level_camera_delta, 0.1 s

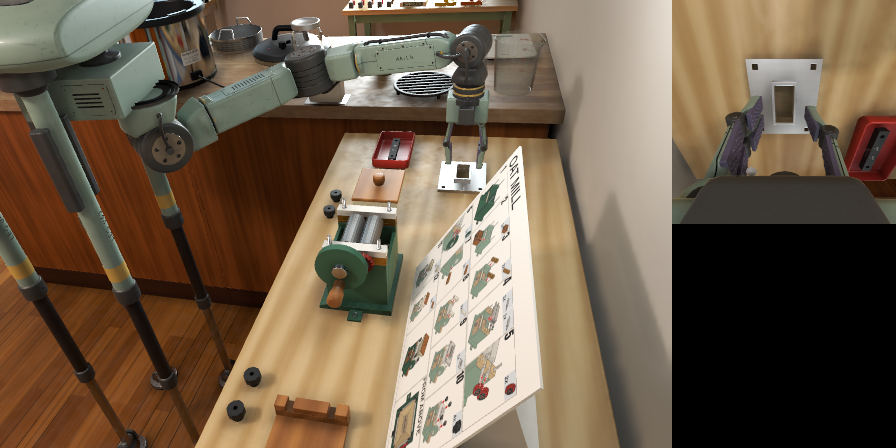R 236 588 1002, 0 100 0, -97 0 24, 54. Base. Camera 645, -5 60 80, 100 9 0

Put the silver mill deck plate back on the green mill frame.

R500515500500500500500
